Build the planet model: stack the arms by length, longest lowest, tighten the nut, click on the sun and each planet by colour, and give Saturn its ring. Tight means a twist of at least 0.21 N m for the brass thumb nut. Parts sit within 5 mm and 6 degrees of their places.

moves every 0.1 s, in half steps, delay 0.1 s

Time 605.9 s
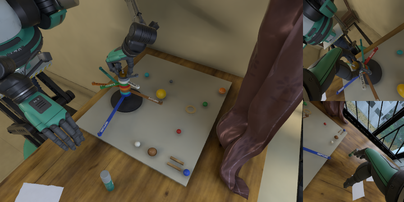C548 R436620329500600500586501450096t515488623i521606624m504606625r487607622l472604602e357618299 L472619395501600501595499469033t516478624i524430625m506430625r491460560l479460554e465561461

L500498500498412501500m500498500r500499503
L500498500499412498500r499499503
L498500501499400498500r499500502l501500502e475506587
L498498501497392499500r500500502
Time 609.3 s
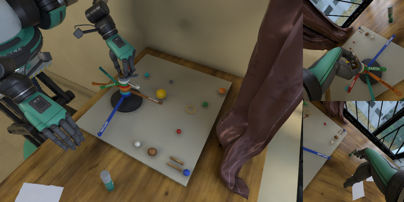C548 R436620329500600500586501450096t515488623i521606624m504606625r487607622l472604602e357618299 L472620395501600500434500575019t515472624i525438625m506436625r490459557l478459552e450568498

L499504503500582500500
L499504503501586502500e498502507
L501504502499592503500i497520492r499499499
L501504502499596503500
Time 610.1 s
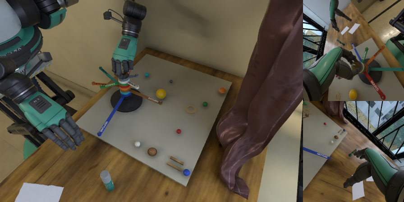C548 R436620328500600500586501450096t515488623i521606624m504606625r487607622l472604602e356617299 L472620394501600500551500586019t520472624i525438625m505438624r490457556l478459551e456568491

L499504503500596500500e540492425
L499504503500570500500t496467486i495520492m500514494
L499504503501530502500
Lt494466485
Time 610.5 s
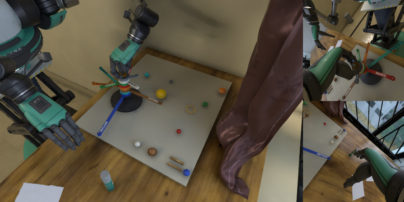C548 R436620328500600500586501450096t515488623i521606624m504606625r487607622l472604602e357618299 L472619394500600500583500555019t521472624i524437626m505439624r490457556l478459551e461567481

hold
Lt496473490i498517494m501510496
L501502502t497489497i499507498m501504498
L501500502t500501500i500499500m500499500
Lt500501500i499499500
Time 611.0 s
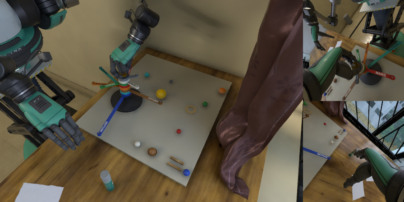C548 R436620328500600500586501450096t515488623i521606624m504606625r487607622l472604602e357618299 L472619394500600500584500555020t521473624i524436626m505438625r490457556l478459551e461567480

L499498503t500501500i500499500m500499500
L501490502500502500500t499502500i500499500m500498500
L503478501t499502500i500498500
L513458500500496500500t497507500i500491499m500491499r500501502l500501502
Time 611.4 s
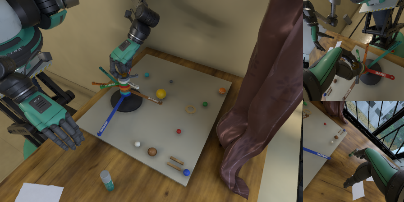C548 R436620329500600500586501450096t515488623i521606624m504606625r487607622l472604602e357618299 L472618395500600500584500554025t521475624i524434626m505435625r490457556l478459551e461566480

L526446502500488500500t496512500i500485499m501485500r500502506l501503503
L552474507500478500500t496510500i500488499r500500505l501502505
L577516512500472500500i500494500r500500503e503500495
L588548513502470499500t498501500r500500502
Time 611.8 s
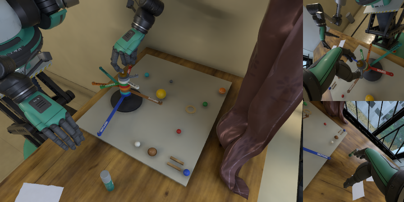C548 R436620329500600500586500450096t515488623i521606624m504606625r487607622l472604602e357618299 L480612396500600500578500563050t517486624i524420625m506421625r490459561l479461556e461565480

L587558511501470497500r500500502l500500502
L583564510499470498500t499500500i500501500r500500502
L579566511499468498500r500500502l500500502
L570570510499470498500
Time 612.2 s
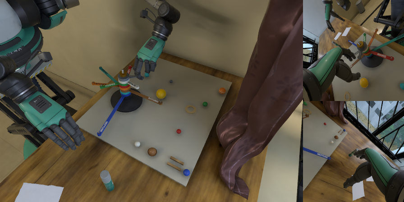C548 R436620329500600500586500450096t515488623i521606624m504606625r487607622l472604602e357618299 L498624398500600500562500579051t515486624i524420625m506420625r490459564l478461558e463570477

L559570509499472498500r500501501l501500501
L542558506499478498500r500501501l501500501e507518487
L521540502501486497500e501510496
L506520500e498502501
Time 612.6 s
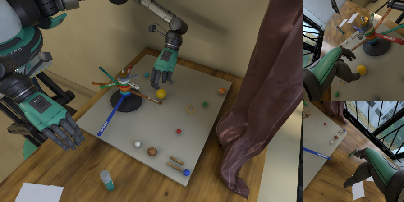C548 R436620329500600500586501450096t515488623i521606624m504606625r487607622l472604602e357618299 L509636399499600500547500588051t515486624i524420625m506420625r490459565l479461559e464574475

L500506500499498498500r500500501
hold
hold
hold
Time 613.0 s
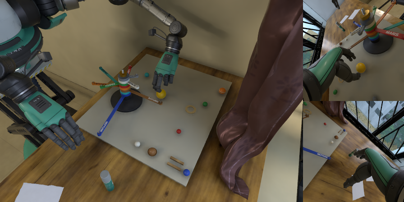C548 R436620329500600500586501450096t515488623i521606624m504606625r487607622l472604602e356617299 L509638399501600500545500589051t515486624i524420625m506420625r490460566l479461560e464574474

L498500501
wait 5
L502498499
hold
hold
hold
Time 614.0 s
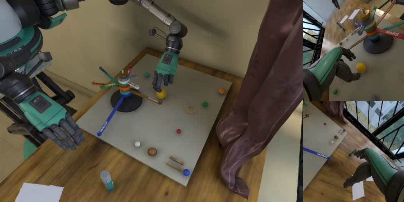C548 R436620329500600500586501450096t515488623i521606624m504606625r487607622l472604602e356618299 L510638399501600500545500589051t515486624i524420625m506420625r490460566l479461560e464574474

L499514498
L501530496
L501542496
L501544497
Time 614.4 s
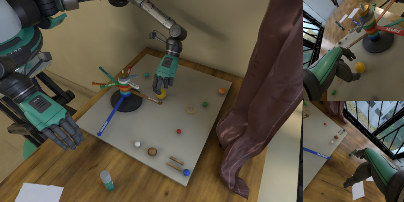C548 R436620329500600500586501450096t515488623i521606624m504606625r487607622l472604602e356618299 L510644398500600500545500589051t515486624i524420625m506420625r490460566l479461560e464576473

L500538500
L498526501500500500500t500497500i500503500m500503500
L498512501t500495500i500505500m500505500
Li500505500
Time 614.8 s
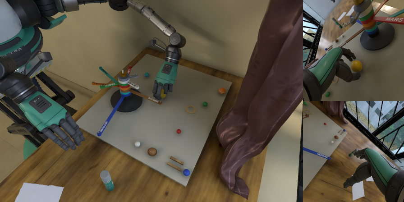C548 R436620329500600500586501450096t515488623i521606624m504606625r487607622l472604602e356618299 L510650398500600500545500589048t515485624i524422625m506422625r490460566l479461560e465579472

L500500500t500496500i500505500m501505500
Lt500496500i500505500m501505500
Lt500496500i500505500m500505500
Lt499500500i500505500m500505500
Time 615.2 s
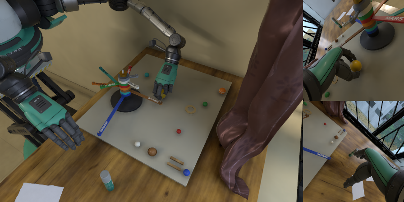C548 R436620329500600500586501450096t515488623i521606624m504606625r487607622l472604602e356617299 L510650398500600500545500589037t515480624i524428625m507428625r490460566l479461560e465579472

Lt500497500i500501500m500501500
Lt501488498i499504499m500504499r500500498l500500498
Lt502479495i499507498m499507497r500500497
Lt502478494i499510497m499509496r500500497l501500497
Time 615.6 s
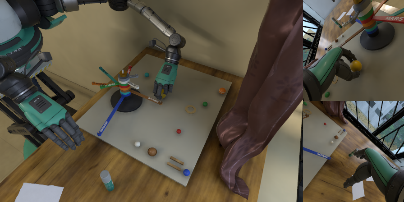C548 R436620329500600500586501450096t515488623i521606624m504606625r487607622l472604602e356618299 L510650398500600500545500589034t515478624i524429625m506429625r490460564l479461558e465579472

L500496500t502478494i499512497m500511496r500500497
L500480500500504500500t501479495r500500497l501499497
L498458501500510500500r500500497e501480497
L492430500500516500500r500500497l500500498e500468500
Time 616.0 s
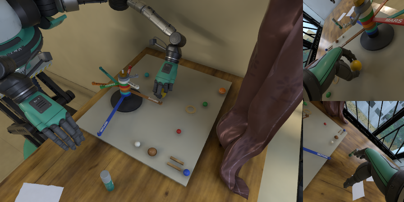C548 R436620329500600500586501450096t515488623i521606624m504606625r487607622l472604602e356618299 L510646399500600500548500588033t515478624i524430625m507430625r490460561l479460555e465578472

L484406501500522500500r500499497l500500498e501466502
L473396502500526500500e495464510
L461400504501526502500r500499498l500499498e493464513
L445408505501526502500e491468519
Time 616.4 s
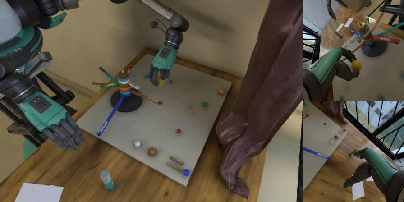C548 R436620329500600500586501450096t515488623i521606624m504606625r487607622l472604602e356618299 L504626399501600500562500578033t515478624i524430625m507430625r490459558l479460553e464570474

L433416506501526502500e487472527
L421426508501526502500m499510497r500499499l500499499e486476529
L413436508501526502500e482480535
L409446509501526502500e482486535
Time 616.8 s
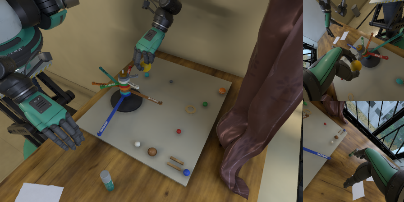C548 R436620329500600500586501450096t515488623i521606624m504606625r487607622l472604602e356617299 L488610401501600500576499565033t515478624i524430625m506430625r490458557l478459551e461565481

L411456509501524502500r499499499e487488527
L431470507501518502500
L455482503501512502500
L479492500
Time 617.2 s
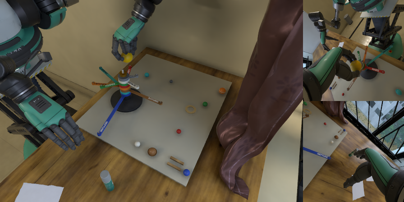C548 R436620329500600500586501450096t515488623i521606624m504606625r487607622l472604602e356617299 L474603402501600500584499554033t515478624i524430625m506430625r489457556l478459551e458563485

L494498500
hold
hold
B500503495
B499510482
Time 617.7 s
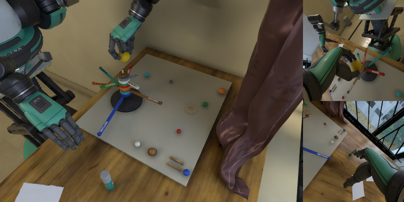C548 R435620328500600500586500449096t515488623i521606624m504606625r487607622l472604602e356617299 L473603402500600500585500553033t515478624i524430625m506430625r489457556l478459551e459563485

B498520463
B497528448
B497533441
L501500504 B497532443
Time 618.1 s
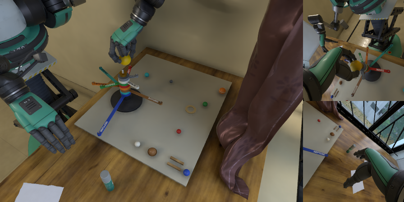C548 R429620327500600500580501440096t515488623i521606624m504606625r487607622l472604602e349617306 L475603396500600500590500543033t515478624i524430625m506430625r489457556l478459551e468563481

B497527452
B498517467
hold
hold
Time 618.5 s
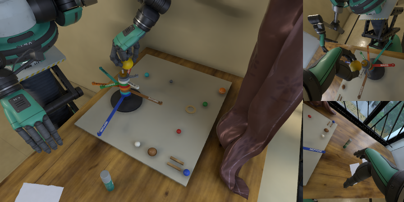C548 R423620328500600500572500430096t515488623i521606624m504606625r487607622l472604602e338617318 L477603391500600500595500532033t515478624i524430625m506430625r489457556l478459551e482563474

hold
hold
hold
hold
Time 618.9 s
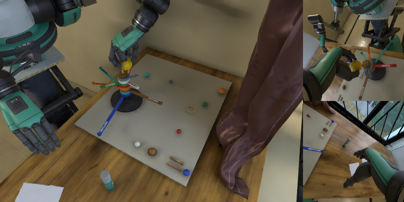C548 R423620327500600500572501431096t515488623i521606624m504606625r487607622l472604602e339617317 L476603390500600500595500532033t515478624i524430625m506430625r489457556l478459551e481563474

hold
hold
L497498497
L496498495500502500500
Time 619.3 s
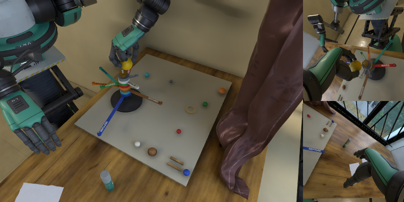C548 R423620327500600500572501431096t515488623i521606624m504606625r487607622l472604602e339617317 L476603390500600500595500532033t515478624i524430625m506430625r489457556l478459551e481563474

hold
hold
hold
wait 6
L487502512
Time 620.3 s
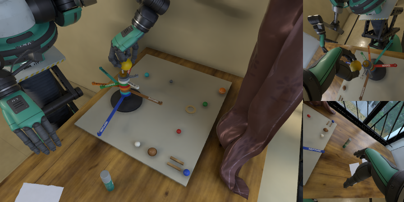C548 R423620327500600500572501431096t515488623i521606624m504606625r487607622l472604602e339617317 L476603390500600500595500531033t515478624i524430625m506430625r489457556l478459551e481563473

L477508526
L477514528
L485520519
L492518509
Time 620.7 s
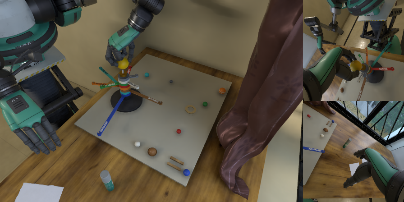C548 R423620328500600500572500431096t515488623i521606624m504606625r487607622l472604602e339617317 L472606394500600500595500531033t515478624i524430625m506430625r489457556l478459551e480565479

L498512501
L500508500i498512497m500510497
L500508500
hold
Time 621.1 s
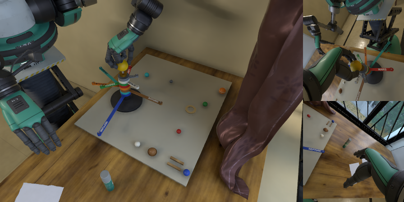C548 R423620327500600500572501431096t515488623i521606624m504606625r487607622l472604602e339617317 L472608394500600500595500531033t515478624i524430625m506430625r489457556l478459551e480566479

hold
hold
L500504500t503471491i498516496m500513495
L500510500t503470490i498517495m500514495
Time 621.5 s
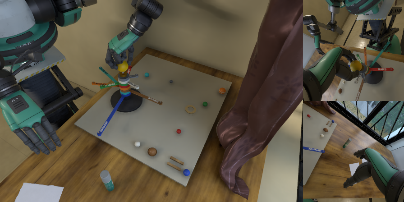C548 R423620327500600500572501431096t515488623i521606624m504606625r487607622l472604602e339617317 L472609394500600500595500531033t515478624i524430625m506430625r489457556l478459551e480566479

L500518500t503469490i498518495m500515495
L500520500
L500524500
L500532500
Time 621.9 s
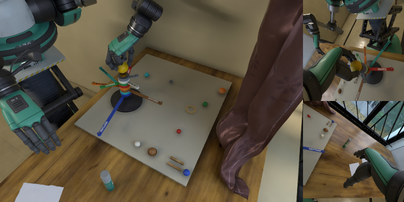C548 R422620328500600500572500431096t515488623i521606624m504606625r487607622l472604602e339617318 L472611394501600500595500532032t515478624i524431625m507431625r489457556l478459551e481567479

L501532502i498516496m499515495
L503534501
hold
hold
L503518501
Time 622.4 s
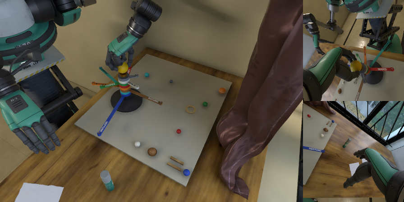C548 R422620328500600500572500431096t515488623i521606624m504606625r487607622l472604602e338617318 L471611394501600499595499532033t515479624i524431625m507432624r489457556l478459551e481567479

L503504501e500494500
L502498499
L502494499
L500494500
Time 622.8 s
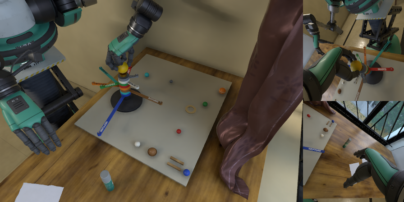C548 R423620327500600500572501431096t515488623i521606624m504606625r487607622l472604602e339618317 L472610394500600500595500531032t515478624i525430625m507431625r489457556l478459551e480566479

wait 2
L500498500t502476494i498513497m499512496
L500500500t500492499i499504499m500504499
Lt500501500i500499500m500499500
L500498500t500501500i500499500m500499500
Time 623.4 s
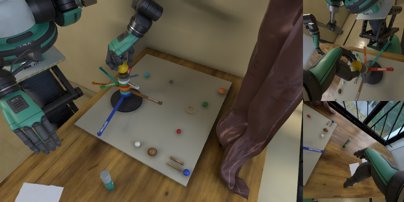C548 R423620327500600500572500431096t515488623i521606624m504606625r487607622l472604602e339617317 L472610394500600500595500531035t515479625i525429626m507430626r489457556l478459551e480566479

L500484500t500501500i500498500m500498500
L502466499i500499500m500500499
L506442498500496500500t500501500i500498500m500498500r500501501l500501501
L516430497500488500500r501503503l501502503
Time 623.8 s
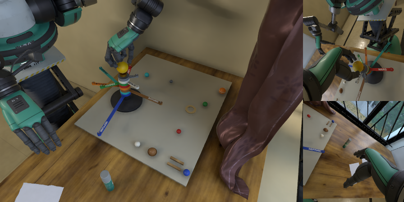C548 R423620327500600500572501431096t515488623i521606624m504606625r487607622l472604602e339617317 L472603394500600500595500532037t515480625i525427626m507428625r490458556l478459551e480564479

L540448494500476500500t500499500i499500500m500499500r500502506l501502505
L564478491500466500500r500501505e496488501
L576500489500462500500e499496503
L576504489500460500500r500500502l500500502
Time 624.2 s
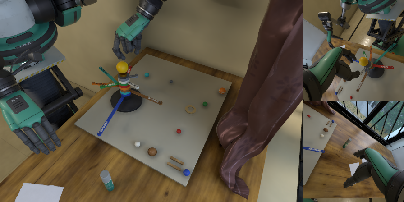C548 R423620327500600500572501431096t515488623i521606624m504606625r487607622l472604602e339618317 L484597392500600500585500552037t515479625i524427626m507427625r490460562l479461556e480562479

L575508491502460499500r500500502
L575510491501460497500r500500502l500500502
L575514491499460498500r500500502
L575514493499460498500r500500502l501500502
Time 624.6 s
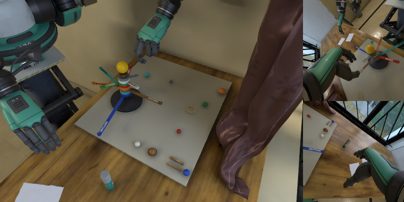C548 R423620327500600500572500431096t515488623i521606624m504606625r487607622l472604602e339617317 L500599390499600500566500575037t515479625i524427626m507427625r490460564l478461558e480564478

L576516495499462498500e500498492
L574516496499462498500e501494491
L574516496499460498500
L574518496499460498500
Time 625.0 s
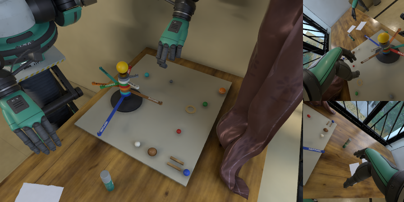C548 R423620327500600500572500431096t515488623i521606624m504606625r487607622l472604602e339617318 L516602389499600500542500591037t515479625i524427626m507427625r490460566l479461560e481563476

L573520498501460497500
L573522500501460497500
L573524500499460498500
L571524501499460498500
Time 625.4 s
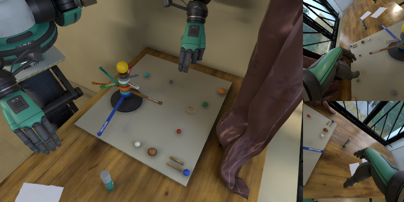C548 R423620327500600500572500431096t515488623i521606624m504606625r487607622l472604602e339617318 L531606389499600500514500599037t515479625i524427626m507427625r490460566l479461560e482565473

L570526503499462498500
L571526505499462498500
L571528507501460497500e506500473
L570530510501460497500
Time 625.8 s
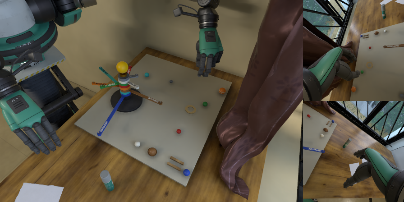C548 R423620327500600500572500431096t515488623i521606624m504606625r487607622l472604602e339617318 L547612390499600500485500599037t515479625i524427626m507427625r490460566l479461560e483566468

L568530510499460498500
L567534513499460498500
L565536515499460498500
L563540520501460497500
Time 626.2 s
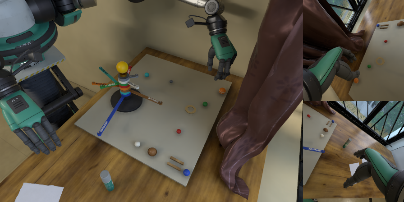C548 R423620327500600500572500431096t515488623i521606624m504606625r487607622l472604602e339617318 L561619392500600500457500590037t515479625i524427626m507427625r490460566l479461560e484568461

L560542523502460499500
L556542525500462500500
L549546529499462498500
L542552533501460497500
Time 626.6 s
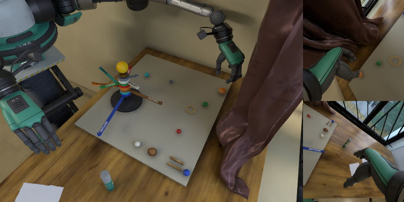C548 R423620327500600500572501431096t515488623i521606624m504606625r487607622l472604602e339617318 L573628397499600500434500575037t515479625i524427626m507427625r490460566l479461560e484573454

L532556536501460497500
L523556533499464498500e501512502
L512544524499474498500
L504530513500482500500
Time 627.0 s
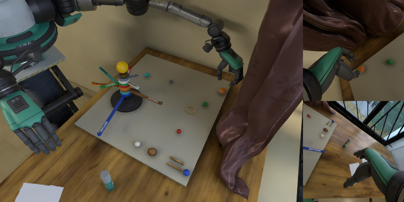C548 R423620327500600500572501431096t515488623i521606624m504606625r487607622l472604602e339617318 L579639404500600499417500556037t515479625i524427626m507427625r490460566l479461560e485576454

L499516504
hold
hold
L500498500
hold
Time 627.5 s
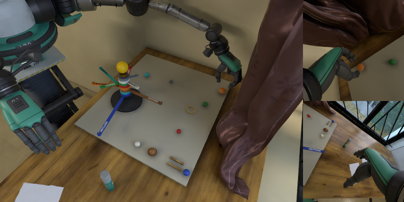C548 R423620327500600500572500431096t515488623i521606624m504606625r487607622l472604602e339617317 L579641405500600500415500552037t515479625i524427626m507427625r490460566l479461560e485577454

hold
hold
L499512498
L501526497502498499500
L501538497
